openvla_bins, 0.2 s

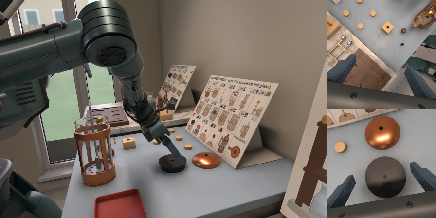R 28 135 707, 55 76 35, 30 21 -93, 110. L -291 -164 968, 36 93 -6, -68 22 -70, 98. Base. Camera 367, -6 -97 -24

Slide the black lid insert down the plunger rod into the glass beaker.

128 135 128 128 128 128 255 128 128 128 128 128 128 227 128 128 128
